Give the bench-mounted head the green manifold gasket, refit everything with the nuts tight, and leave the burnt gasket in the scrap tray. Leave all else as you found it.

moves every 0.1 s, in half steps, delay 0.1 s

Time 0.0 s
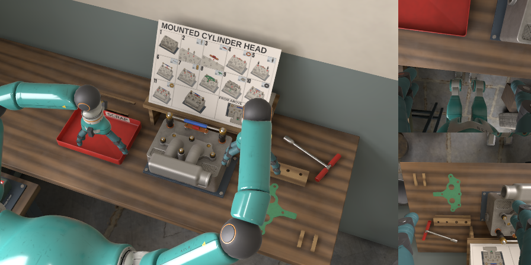C555 R529796432500600501404500529126t500425646i512574647m488574647e517760361 L418826468500600499596500471126t500575645i512426647m488426647e344779474

hold
R500494500 L500494500
R500480497e510496498 L500480500e504500504
R499464496501500499500e513482496 L500464497501500499500e506494503
R500450497503500500500e506464494 L500450497503500500500e504480499
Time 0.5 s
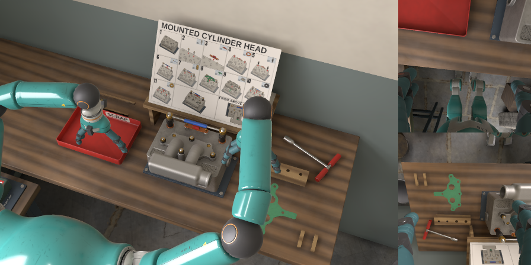C555 R529792432501600501404500529126t500425646i512574647m488574647e519758361 L418821468501600500596499471126t500575645i512426647m488426647e344778475

R500442497503500500500e497452497 L499442499503500500500e506468494
R500442497e493446496 L500442500e504462490
R499446496e489444495 L499448499e501458487
R500454497e489444495 L499454499e500458486
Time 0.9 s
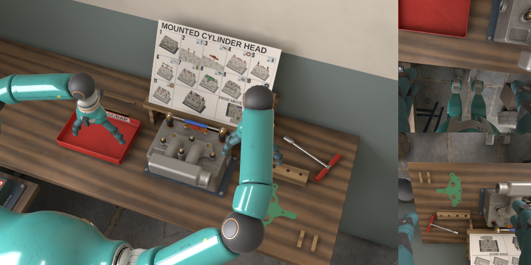C555 R529779431501600502404500529126t500425646i512574647m488574647e517747360 L418808468501600501596500471126t500575645i512426647m488426647e345770472

R500454497e486442495 L500456500e500458483
R500456500e483440495 L501458499e500456480
R501460501e480440498 L500460500e498458476
R503472503e479444502 L501472501e498464473
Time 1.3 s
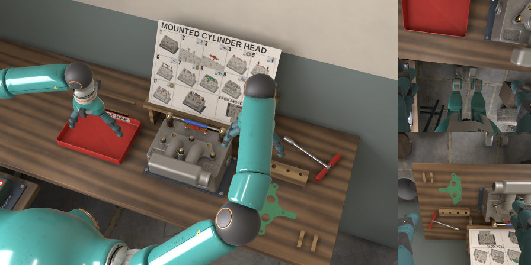C555 R529769431501600502404500529126t500425646i512574647m488574647e514734360 L418799467501600501596500471126t500575645i512426647m488426647e345761468

R503490506499502501500e482458507 L501488504497500500500e500478477
R503508508497502500500e492486511 L501508504496500501500e504502490
R503512506497500500500
R503502503
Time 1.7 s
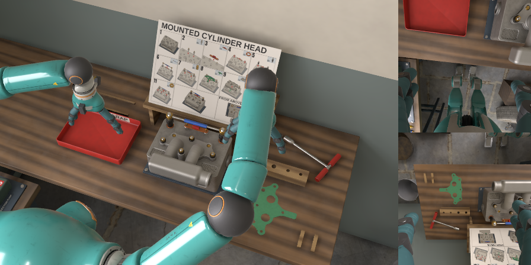C555 R529770432500600500404500529126t500425646i512574647m488574647e511729362 L418799468500600499596500471126t500575645i512426647m488426647e346759465

hold
L499494499
hold
B502497500
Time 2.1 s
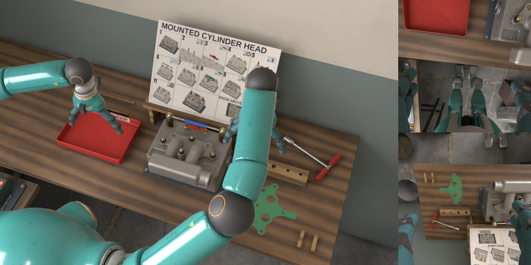C555 R529769432500600501404500529126t500425646i512574647m488574647e511729361 L418799468500600499596500471126t500575645i512426647m488426647e345759465

B504492501
R503500500 B507487501
B509482501
B512477502
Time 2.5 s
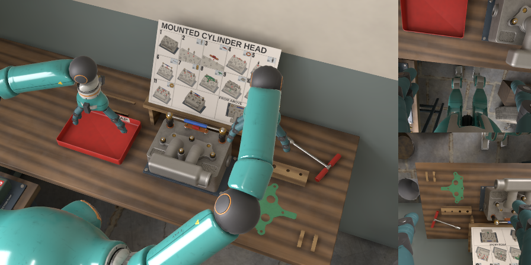C555 R535769434501600501404500529126t500425646i512574647m488574647e517729363 L423798469500600499596500471126t500575645i512426647m488426647e351759466

B514473502
B516470502
B517467503
B518465503
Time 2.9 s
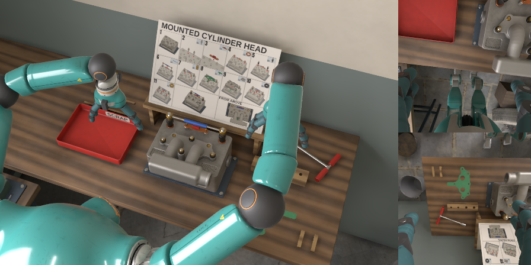C555 R548769437501600501404500528126t500425646i512574647m488574647e531729366 L436798472500600499596500472126t500575645i512426647m488426647e364759469

B519464503
B520463503
B519463503
B518465502
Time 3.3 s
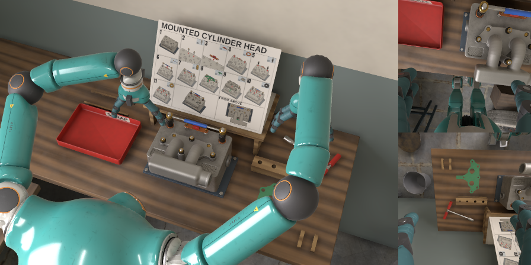C555 R566769442500600501404500527126t500425646i512574647m488574647e549729371 L453798476500600499596500472126t500575645i512426647m488426647e381759472

B518467502
B516469503
B515472503
B513476502
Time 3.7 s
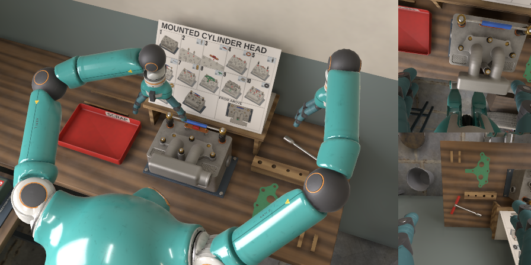C555 R580769446500600501404500527126t500425646i512574647m488574647e564729375 L468798479500600499596500473126t500575645i512426647m488426647e395759474

L499498499 B510480501
B508485501
B505490501
hold
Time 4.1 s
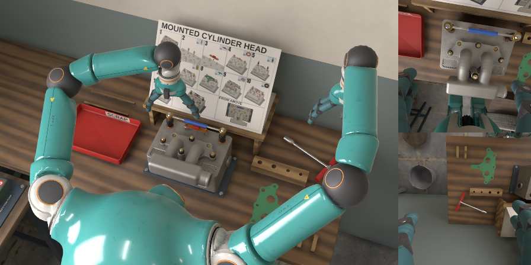C555 R588769448500600501404500526126t500425646i512574647m488574647e571729377 L475798481500600499596500473126t500575645i512426647m488426647e403759476

hold
hold
hold
hold
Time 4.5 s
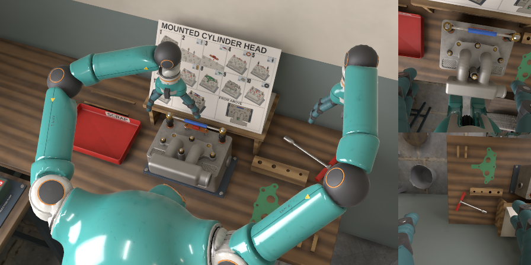C555 R587769448500600501404500526126t500425646i512574647m488574647e571729377 L474798481500600499596500474126t500575645i512426647m488426647e403759476

hold
E512502
E539506
E571511
